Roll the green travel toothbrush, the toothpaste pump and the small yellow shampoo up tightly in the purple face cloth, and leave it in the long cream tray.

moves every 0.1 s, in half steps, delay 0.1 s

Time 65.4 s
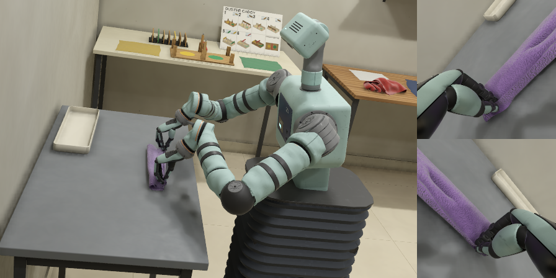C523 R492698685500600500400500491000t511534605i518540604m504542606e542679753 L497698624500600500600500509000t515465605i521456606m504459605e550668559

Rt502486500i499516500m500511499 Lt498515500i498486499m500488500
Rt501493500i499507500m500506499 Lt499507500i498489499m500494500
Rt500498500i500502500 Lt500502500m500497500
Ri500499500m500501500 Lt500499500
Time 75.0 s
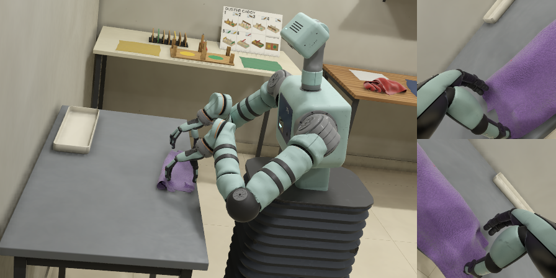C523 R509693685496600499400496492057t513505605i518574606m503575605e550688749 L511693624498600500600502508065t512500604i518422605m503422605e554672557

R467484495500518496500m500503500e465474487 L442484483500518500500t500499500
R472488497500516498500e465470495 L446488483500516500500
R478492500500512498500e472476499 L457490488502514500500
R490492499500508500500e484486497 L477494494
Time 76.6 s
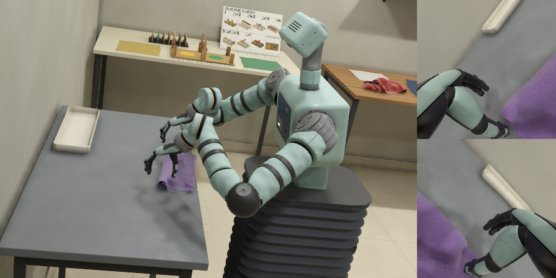C523 R501689684499600500400499508061t513503605i518576606m503576605e538681746 L495689620499600500600501493062t512498604i518423605m503423605e554667555

R509498483 L509498485 B502491500
R511496483 L511498483 B503490500
R512496481 L512496481 B503490500
R510496479 L512496479 B503489500
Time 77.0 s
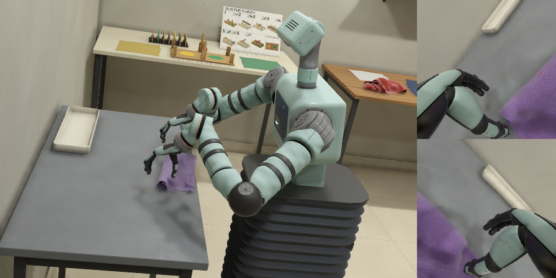C523 R501690683499600500400499508061t513503605i518576606m503576605e535680747 L495689620499600501600501493062t512498604i518423605m503423605e555667556

R514496477 L512498477 B504488500
R514496477 L512498477 B504487500
R512496477 L512496475 B504486500
R514496475e488492477 L514496475 B505486500
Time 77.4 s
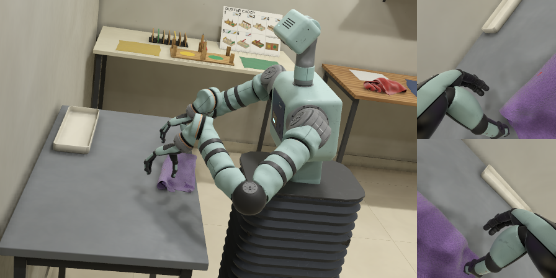C523 R500690683499600500400499508061t513503605i518576606m503576605e529677749 L495690620499600501600501493062t512498604i518423605m503423605e557666557

R516496472 L514496475 B505486500
R515496470 L514498473 B504485500
R516496472 L516498472 B504484500
R518494472 L516496472 B505484500
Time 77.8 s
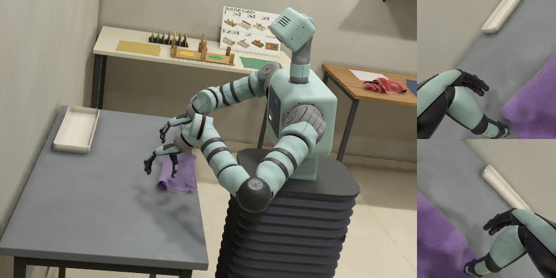C523 R500690683499600500400499508061t513503605i518576606m503576605e523673751 L495690620499600501600501493062t512498604i518423605m503423605e560664558

R518494472 L513496471 B505484500
R515496470e489492471 L513498471 B505484500
R515496470e493494468 L515498470 B505484500
R515496470e491488471 L515496470 B505484500
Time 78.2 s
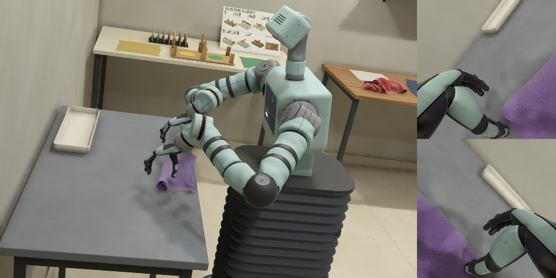C523 R501690683499600500400499508061t513503605i518576606m503576605e516668752 L495689620499600501600501493062t512498604i518423605m503423605e564662560

R515496470e491488471 L515496470 B505484500
R516496472 L516498472 B505484500
R516496472 L514498473 B505484500
R516496472 L514496473 B505485500
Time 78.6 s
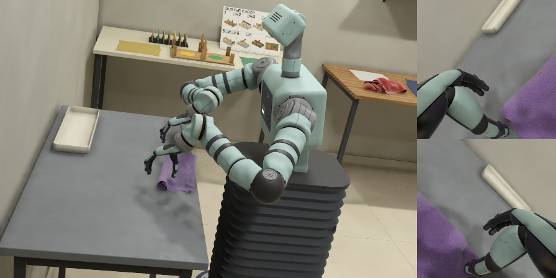C523 R500690683499600500400499508061t513503605i518576606m503576605e510664752 L495689620499600501600501493062t512498604i518423605m503423605e569659563

R516496472 L514496473 B505485500
R514496475e492480475 L514496473 B504485500
R514496477e492474475 L514496475498500500500 B504486500
R514496477e492474475 L514496479 B504487500
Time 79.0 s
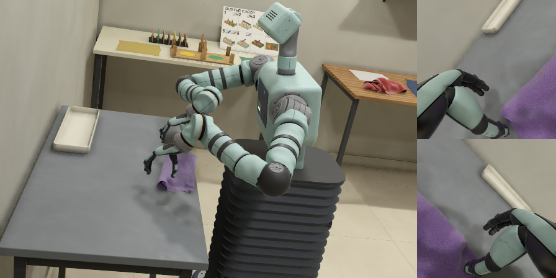C523 R500690683499600500400499508061t513503605i518576606m503576605e505659752 L495690620499600501600501493062t512498604i518423605m503423605e573655566

R512496477e494476474 L512498479 B504487500
R512496479e496478476 L510498479 B504488500
R512496481e498480478 L510496481 B504489500
R511496483e498484480 L510496481e520496496 B503490500
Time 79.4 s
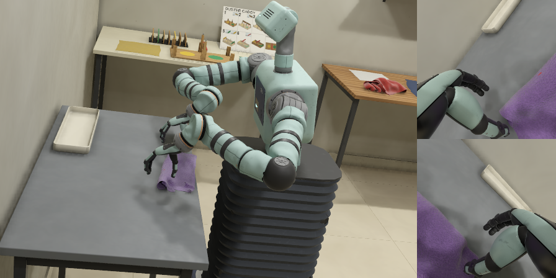C523 R500690683499600500400499508061t513503605i518576606m503576605e501652752 L495689620499600500600501493062t512498604i518423605m503423605e576652570

R511496483e498486482 L511498483 B503490500
R511496485e501488484 L511498485 B503491500
R509496489e501490486 L509496487 B502492500
R507498489e501494488 L507496489 B502493500
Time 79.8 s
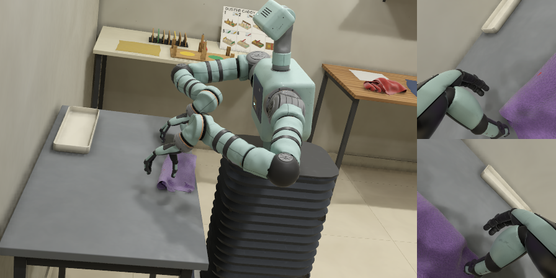C523 R500690683499600500400499508061t513503605i518576606m503576605e499648751 L495689620499600500600501493062t512498604i518423605m503423605e578650573

R507496491e501496488 L507498491 B502495500
R505496493e501496492 L505496491 B501496500
R503498494e499498494 L503496494 B501496500
R504496498e500500496 L504496498
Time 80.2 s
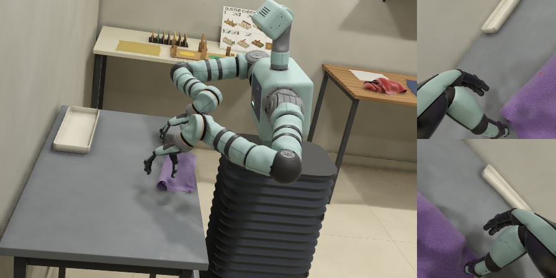C523 R500690683499600500400499508061t513503605i518576606m503576605e498646751 L495689620499600500600501493062t512498604i518423605m503423605e580648575

Re500502498 B500499501
R504496500
hold
hold
